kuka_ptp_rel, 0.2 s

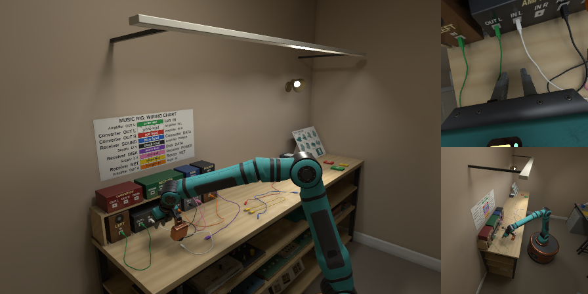R joints -28 13 93 -24 51 -130, 806 323 80, 49 -9 -86, -18 -98 0, 27. Camera -100 1122 733, 55 -80 -24, -82 -57 -1

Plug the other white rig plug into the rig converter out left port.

PTP_REL {A1 -1.68, A2 -3.83, A3 5.25, A4 0.97, A5 0.99, A6 1.86}
